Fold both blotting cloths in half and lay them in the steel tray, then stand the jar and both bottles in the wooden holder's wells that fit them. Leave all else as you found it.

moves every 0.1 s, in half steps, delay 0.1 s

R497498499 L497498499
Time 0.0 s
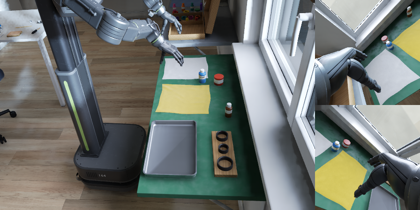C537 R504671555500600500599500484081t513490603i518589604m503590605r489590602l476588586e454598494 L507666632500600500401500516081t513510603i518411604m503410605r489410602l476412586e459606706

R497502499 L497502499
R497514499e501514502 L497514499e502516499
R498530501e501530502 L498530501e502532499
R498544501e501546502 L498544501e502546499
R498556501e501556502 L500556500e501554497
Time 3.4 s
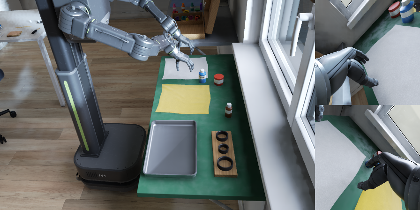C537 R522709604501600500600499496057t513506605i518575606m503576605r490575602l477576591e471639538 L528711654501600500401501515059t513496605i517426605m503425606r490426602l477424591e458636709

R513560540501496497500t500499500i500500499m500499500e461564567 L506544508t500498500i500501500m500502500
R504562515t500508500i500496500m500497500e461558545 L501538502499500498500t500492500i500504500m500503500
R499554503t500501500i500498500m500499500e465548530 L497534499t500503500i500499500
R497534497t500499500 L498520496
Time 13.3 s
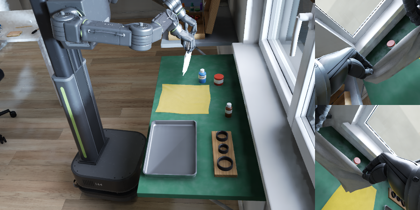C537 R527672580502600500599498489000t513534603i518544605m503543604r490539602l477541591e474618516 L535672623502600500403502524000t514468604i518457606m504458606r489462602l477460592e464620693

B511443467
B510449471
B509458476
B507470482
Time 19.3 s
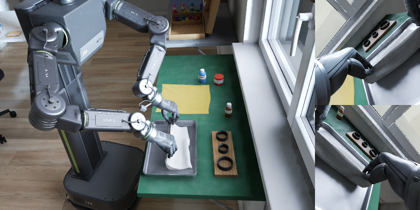C537 R494708447511599499599489496000t513534603i518544605m503543604r490539602l477541591e407629423 L499708490511599498402511517000t514468604i518456606m504458606r489462602l477460592e492630559

R453544507501500493500 L453544507499500494500e475514467
R453542507501500493500 L455542506499500492500e475504461
R459538507499500494500 L459536507e475502461
R466530506499498494500 L466528506498500494500e477502466
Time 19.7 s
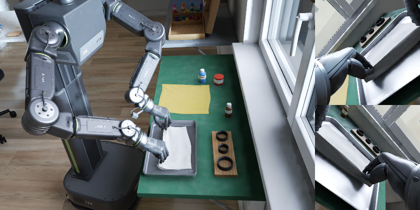C537 R486716448515599500599485496000t513534603i518544605m503543604r490539602l477541591e399635423 L491716491515599498403515517000t514468604i518456606m504458606r489462602l477460592e487634554

R477518503 L478518505e484502478
R490508502
hold
hold
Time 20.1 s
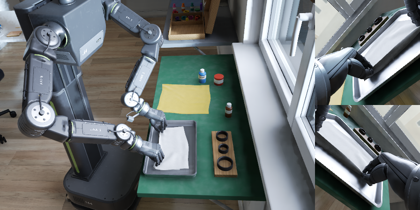C537 R483720448518598500598482497000t513534603i518544605m503543604r490539602l477541591e395638424 L487720491517598497403517517000t514468604i518456606m504458606r489462602l477460592e484634550

hold
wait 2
R499498503 L500498504
R500498504
hold
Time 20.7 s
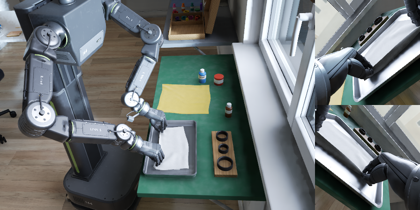C537 R483720448518598500598482497000t513534603i518544605m503543604r490539602l477541591e396638424 L487719491517599497403517517000t514468604i518456606m504458606r489462602l477460592e484634550

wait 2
Lt500489496
Rt500502499i500500499m500504501r499506501l498505501 L499500503t500495498i500503499m499499499r500494501l498495501
R499498503t500490501i500511500m500512501r499514501l498513502 Lt499507500i500490500m499488500r499484501l497486501
Rt500482501i500517500m500515501r499521500l500522500 Lt499515500i500483500m500482500r499479500l500477500
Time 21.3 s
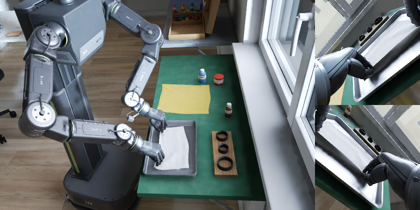C537 R483720448518598500598482497000t513534603i518545605m503545604r489543603l476544592e396638424 L487720491517599497403517517000t514468604i518456606m503456606r489458603l476457592e485634550

Ri500516500m500516500r500515500 L499498503t499516501i500481499m500487500r500482499
Rr501507499 Li500488499m500490499r501490499
Rm500505500r501505499l501505499 Lr501495499l501496499
Rl501502500
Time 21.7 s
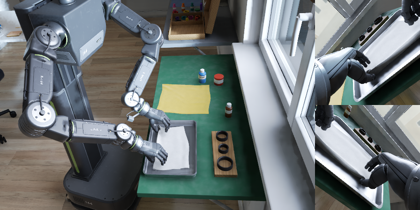C537 R483720448518598500598482497033t513517604i518562605m503563605r489560603l476564592e396638424 L487720491517599497403517517033t512484605i518437605m503439605r489438602l477436592e485634550

hold
hold
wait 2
R499472503 L499472503e505468487
R501444506t500499500i500501500m500501500r500501500l500501500 L501444506m500499500r500499500l500499500e513434479
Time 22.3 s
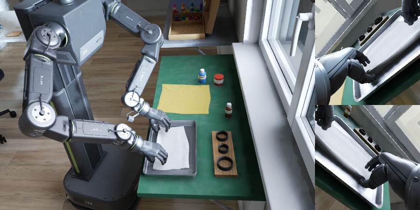C537 R483720448518598500598482497035t513516604i518563605m503563605r490564602l477565592e396638424 L488720491517599497403517517036t512485605i518437605m503437605r489437602l477435592e485634550

R508416523 L508416523e529398492
R516408548499502503500t500498500i500502500m500502500r500502500l500502500 L516408548501502502500t500501500i500499500m500498500r500498500l500498500e539394516
R529430583500502504500r500501500 L532430580502502504500e552418556
R540464609501502506500t500498500i500502500m500502500r500502500l500502500 L544464607502502506500t500502500i500498500m500498500r500498500l500498500e556444585
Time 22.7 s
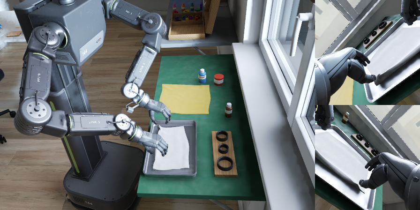C537 R484707452518598500598482496037t513515604i518564605m503564605r489565602l477566592e396632422 L489707495517598496403517517036t512485605i518436605m503436605r489435602l477434592e489620550

R547494626501502506500 L551492624503500507500e552472602
R549504629501502506500t500498500i500502500m500502500r500502500l500502500 L552504628503500507500t500503500i500497500m500498500r500498500l500498500e549488620
R547508630501502506500e601548557 L551508628503502507500
R547508630501502506500t500497500i500502500m500502500r500502500l500502500e600544566 L551508628502502506500t500502500i500498500m500498500r500498500l500498500e532490630
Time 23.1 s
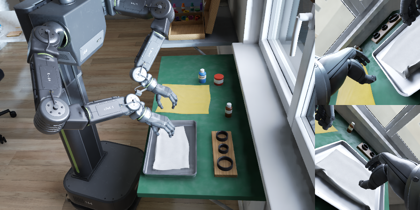C537 R492704472513599499599487495041t513513604i518566605m503566605r489567602l477568592e409638427 L497703515513599497403513519041t512487605i518434605m503434605r489433602l477432592e499612567

R547506630501502506500e600540577 L551508628501502506500t500502500e521498646
R546508628499502507500t500497500i500502500m500502500r500502500l500502500e595540585 L550510627501502506500t500502500i500498500m500498500r500498500l500498500e506516667
R548508627i500502500r500502500e589536592 L550510627501502506500e489524677
R548508627501502506500t500498500i500503500m500502500r500503500l500502500e584530601 L550510627502502506500t500502500i500498500m500498500r500498500l500498500e469524676
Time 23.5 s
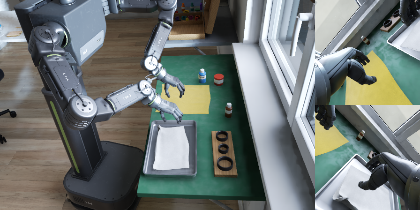C537 R501706495509600500599491493046t512510604i518568605m503568605r489569602l477571592e427646439 L507705538509600498403509520045t512490605i518432605m503432605r489431602l477429592e503612593

R548508627501502506500r500502500e577524609 L551508628502500506500i500498500e452522668
R546508628501502506500t500498500i500502500m500502500r500502500l500502500e571518615 L550510627502502506500t500502500i500498500m500498500r500498500l500498500e439520657
R544514623e561516617 L549516620502502506500i500498500r500498500e432522636
R541524611502502504500e548514617 L545524611502502504500t500502500m500498500e433526607
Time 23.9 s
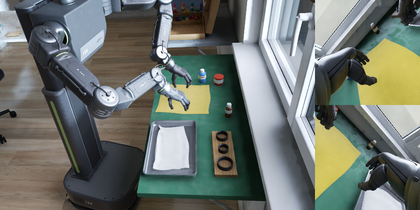C537 R510707518504600499600496492050t512508604i518571605m503571605r489571602l477573592e442650459 L516707560505600499402505521049t512492605i518430605m503430605r489429602l476427592e496616624

R531544582m500501500 L534542585502500504500e448538566
R518560553501500502500 L522560556501500502500
R508564523 L509564527
R502558506 L502556506
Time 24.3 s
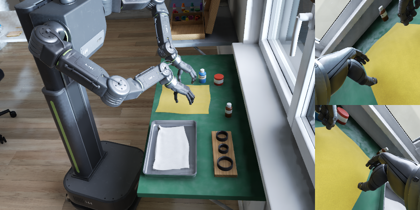C537 R516715535501600499600499491052t512507604i518571605m503572605r489572602l476574592e448653477 L523714577502600500403501522052t512493605i518428605m503428605r489428602l476426592e486622638

R499538498 L497534499
hold
L497502499
hold
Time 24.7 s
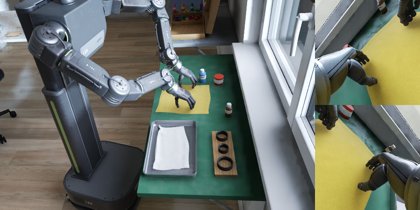C537 R517722536501600499600499492052t512507604i518571605m503572605r489572602l477574592e447656482 L523722578502600500403502523053t512493605i518428605m503428605r489428602l476426592e486626637

hold
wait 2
R497498497
R496498495 L498496496
hold
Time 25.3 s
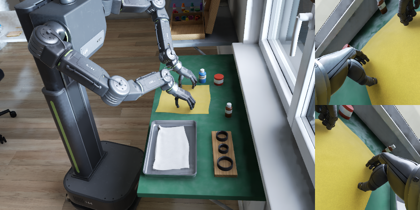C537 R517722536502600499600498492052t512507604i518571605m503572605r489572602l477574592e447656482 L523722578502600500403502522053t512493605i518428605m503428605r489428602l476426592e486626636

hold
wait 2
R499500498 L497500499
R499502498 L497502499
R497504499 L497504499
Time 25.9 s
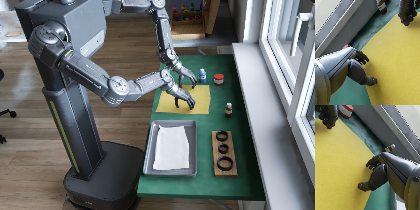C537 R517723536502600499600498492052t512507604i518571605m503572605r489572602l477574592e447656481 L523722578502600500403502522053t512493605i518428605m503428605r489428602l476426592e486626636

R497504499 L497504499
R498506501 L497504499
R497506499 L497504499
L500504500
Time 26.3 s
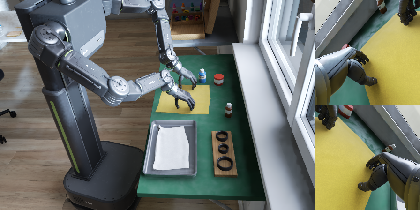C537 R517723536502600499600498492052t512507604i518571605m503572605r489572602l477574592e447656482 L523723578502600500403502522053t512493605i518428605m503428605r489428602l476426592e486627636

R497504499t501499501 L500506500t501500500
Rt501507500i500494500m500494500r500494500l500495500 Lt501495500i500506500m500506500r500506500l500506500
Rt501512500i500488500m500489500r500489500l500489500 L498504501t501489500i500512500m500511500r500511500l500511500
Rt501512500i500488500m500488500r500488500l500489500 Lt501488500i500513500m500512500r500512500l500511500
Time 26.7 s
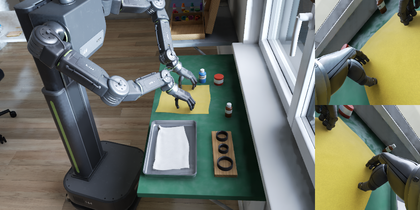C537 R517723536501600500600499492050t512508604i518570605m503571605r489571602l477572592e447656482 L523723578501600500403501522051t512494604i518430605m503429605r489429602l477428592e487627636

Rt501500500i500488500m500488500r500488500l500490500 Lt501488500i500512500m500512500r500512500l500511500
R501506497t501502500i500497500m500497500r500495500l500495500 L502504499t501497500i500501500m500501500r500505500l500505500
Rt502511499i500498499r500497500l500496500 Lt501488498i500502499m501500499r500503500l500504500
R499504498t502520498i499495498m500499499r500498500l500497500 L502502499t502480497i499505498m501502499r500502500
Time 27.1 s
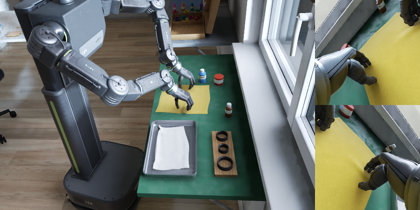C537 R517723536501600500600499492036t511508604i518557605m503557605r489556602l476559592e447656482 L523723578501600500403501522036t512491605i518444605m503442605r489444602l476442592e487627636

Rt502524496i499493498 Lt502477496i499508498
R501504497i500494499m500497499r500498500 Lt502481496i500507498m500505499r500503500l501503500
Rt502516496i500494499m500496499r500497500l501497500 Lt501489497i500506499m500506499r500505500l501505500
Rt501509498i500495499m500495500r500496500l501496500 Lt500494499i500505500r500505500l500505500
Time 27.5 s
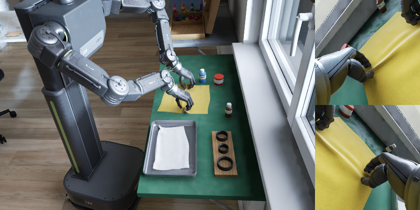C537 R517724536501600500600499492015t513526602i517551603m503556604r489554602l476556592e447656482 L523724578502600500403502522011t514472601i517450603m504445604r489446602l477444592e487627636

Rt501506499i500495499m500495500r500495500l500495500 Lt500496500i500504500m500505500r500505500l500504500
Rl500496500 Lt500496500i500504500m500504500r500504500l500504500
Rt500504499i500496499m500495499r500496500l500496500 Lt500495499i500505499m500504500r500504500l500504500
Rt500505499r500497500l500497500 Lt500494499i500506499m500504500r500504500l500504500
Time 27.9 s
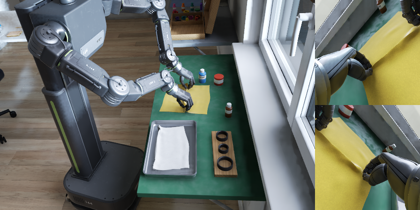C537 R517724536502600499600498492002t514534601i517546603m503552604r489549602l477551592e447656482 L523723578502600500403502522002t514466601i517454603m504451604r489452602l477450592e487627636

Ri500495500m500496500r500497500l500497500 Lt500497499r500504500l500504500
R497498499t500504499 L498498501t499500500i499504499r500503500l500504500
R497494499t500502500r500497500l500497500 L498494501t499501501i499504500m500501501r500503500
R497492499t500503500i500495499m501497500r500497500l500497500 L498492501t500497500i500505499m500501500
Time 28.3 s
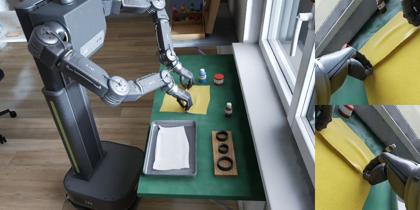C537 R517723536502600500600498492000t514535601i518545604m503548604r489546602l477547592e447656482 L523723578502600500403502522000t514467602i518454604m504454604r489457602l477455592e486627636

Rr500497500l500497500 Lt500495499i500506499m500502500r500502500l500502500
Ri499496499m500497500r500497500l500497499 Lt500494498i500506498m500503499r500502500l500502500
Rt501504499r500497500 Lt500494498
Ri499495499m500498500l500498500 Lt500493498i499507498m500502500r500502500l501502500
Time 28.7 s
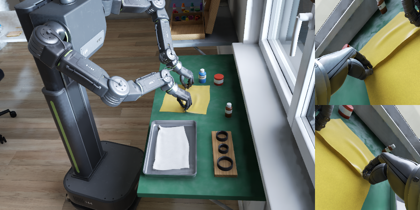C537 R517723536502600500600498492000t513535602i518543604m504545604r489542602l477544592e447656481 L523722578502600500403502522000t514468603i518456605m504456604r489459602l476458592e486627636

Rm500498500 Lm500502500
Rt501505498i500494498r500499500
Rm500498500r500498500l501498500 Lt500491497i500507497m500502499
R498488501 L497488499m500502499
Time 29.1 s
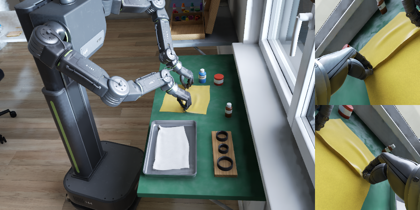C537 R517723536502600499600498492000t512536602i517542605m503543604r489540602l476542592e447656481 L523722578502600500403502522000t513468603i517457605m504458604r489461602l477460592e486627636

R497470499 L497472499
R497452499m500499499 L499452498
R497440499i500494498m500499499 L497440499
R497426499 L498426501
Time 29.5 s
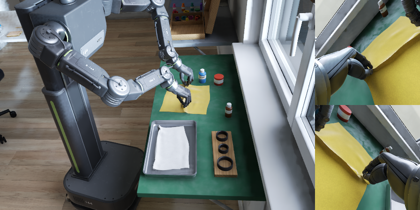C537 R517717536502600499600498492000t512536602i517542605m503542604r489538602l477540592e447655479 L523717578502600500403502522000t513468603i518457605m504458604r489461602l477460592e486624638

R499432498t500498502i500497499m500497501e516474480 L497432499
R497456499i499500500m500500501r500504500l500503500 L497456499
Rt501500502m500500501l500504500
Rt501503501
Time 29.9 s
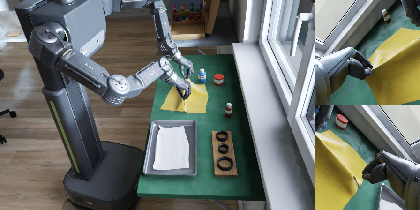C537 R517707536502600499600498492000t512533604i518542605m503541605r489540602l477541592e449651476 L523707578502600500403502522000t513468603i518457605m504458604r489461602l477460592e483619643

Rt501502500
R497498499t501505498i500496499m500498499 L497498499
hold
hold
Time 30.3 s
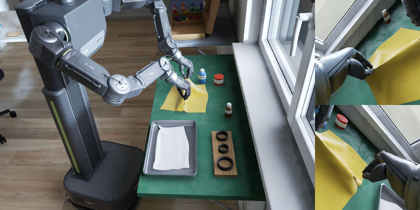C537 R517707536502600499600498492000t512535604i517543606m503542605r489542602l477544592e449651476 L523707578502600500403502522000t513468603i518457605m504458604r489461602l477460592e483619643

Rt501502499i500498499m500501499r500501500l499501500
Rt500492501i500508501m500511501r499511501l498509502
Rt500479501i501522501m499521502r500520501l498522502
Rt500473501i500527501m500526501r500526500l500526499
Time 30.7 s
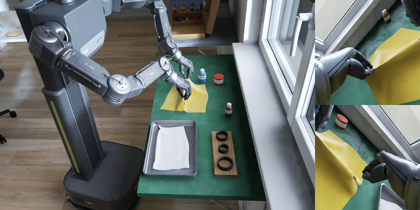C537 R517707536502600499600498492004t512531604i518547606m503548606r489549603l475550593e449651476 L523707578502600500403502522000t513468603i518457605m504458604r489461602l477460592e483619643

Ri500517499r501519499l502518498
Ri499510498m501511498r501511499l501509498
Rt500496499l501504499
hold
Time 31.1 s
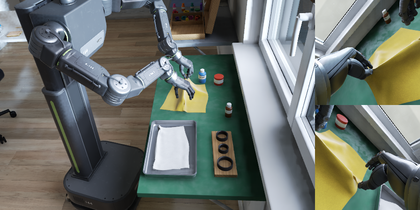C537 R517707536502600499600498492050t512507605i518570605m503571605r490572603l476573592e449651476 L523707578502600500403502522000t513468603i518457605m504458604r489461602l477460592e483619643

Ri500501500m500501500
hold
R497504499 L497504499
R497518499 L497516499
R497532499 L497530499
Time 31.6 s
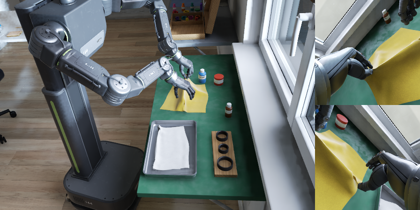C537 R517707536502600499600498492053t512507604i517572605m503572605r490572602l477574592e449651476 L523707578502600500403502522000t513468603i518457605m504458604r489461602l477460592e483619643

R497540499 L499538498
R498542501 L499542498
R498544501 L500542500
R497544499 L497540499
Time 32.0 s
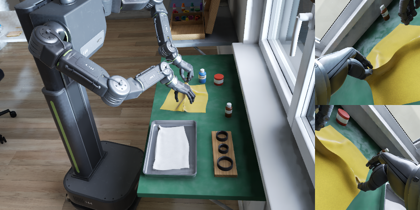C537 R517714536501600499600498492053t512507604i517572605m503572605r490572602l477574592e448654478 L524713578502600500403502522000t513468603i518457605m504458604r489461602l477460592e484622640

R497540499 L497538499
R497532499 L497530499
R497518499 L497518499
hold
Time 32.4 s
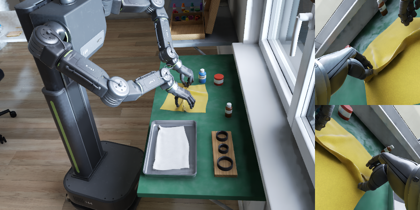C537 R517721536501600499600499492053t512507604i517572605m503572605r490572602l477574592e446656481 L524721578502600500403502522000t513468603i518457605m504458604r489461602l477460592e485627638

R497500499
hold
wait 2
R497502499
R497504499
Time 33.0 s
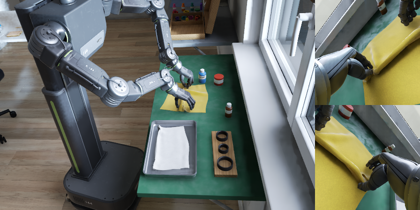C537 R517722536502600499600498492053t512507604i517572605m503572605r490572602l477574592e446657481 L523722578502600500403502522000t513468603i518457605m504458604r489461602l477460592e485627637

R497504499
R497504499
R497504499
R497506499
hold
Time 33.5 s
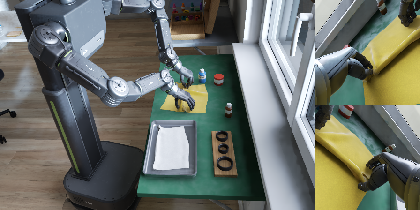C537 R517723536502600500600498492053t512506604i517572605m503572605r490572602l477574592e446657482 L523722578502600500403502522000t513468603i518457605m504458604r489461602l477460592e485627637

Rt501505500i500495500m500496500r500496500l500495500
R499504498t501511500i500490500m500490500r500490500l500490500
Rt501513500i500488500m500488500r500488500l500489500
Rt501502500i500488500m500488500r500488500l500489500
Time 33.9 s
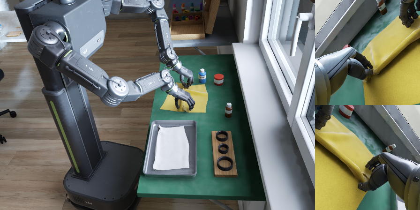C537 R517723536501600500600499492046t512507604i517565605m503567605r490566603l477566592e446657482 L523722578502600500403502522000t513468603i518457605m504458604r489461602l477460592e485627637

Rt501500500i500488500m500488500r500489500l500490500
R499504498t501507500i500498500m500501500r500497500l500497500
Rt501517499i500494498m500500499r500498499l500499500
Rt502524497i500490497m500498499r500499499l500499500
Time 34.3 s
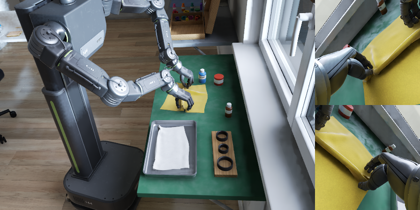C537 R517723536502600500600498492037t512509604i517559606m503558605r490555603l477557592e446657482 L523722578502600500403502522000t513468603i518457605m504458604r489461602l477460592e485627637

Rt502523496m500496499
Rt502520496i500493499m500495499r500497500l500497500
Rt501512497i500494499m500495499r500495500l500495500
Rt500507498i500495499m500495500r500495500l500495500
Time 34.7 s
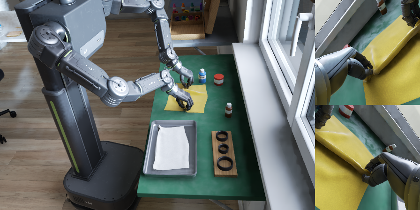C537 R517724536501600499600499492007t514532601i517548603m503554604r490553602l477554592e446657482 L523722578502600500403502522000t513468603i518457605m504458604r489461602l477460592e485627637

Rt500505499i500495499m500495500r500495500l500495500
Rt500505499i500495499m500495500r500496500l500496500
Rt500505499i499494499r500496500l500497500
Rt500504499m500496500r500496500l501497500
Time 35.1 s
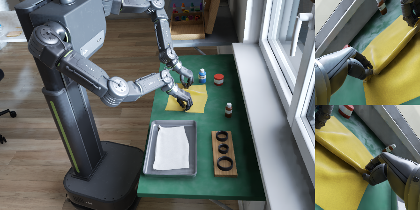C537 R517723536502600499600498492002t514534601i518547604m503550604r490547602l476548592e446657482 L523722578502600500403502522000t513468603i518457605m504458604r489461602l477460592e485627637

R497498499t500500501i500496500l501497500
R497494497t500499501r500497500l500497500
R495492498t500503499i500495498m500496499r500497500l500497500
Rt500505498i500494498m500496499r500497500
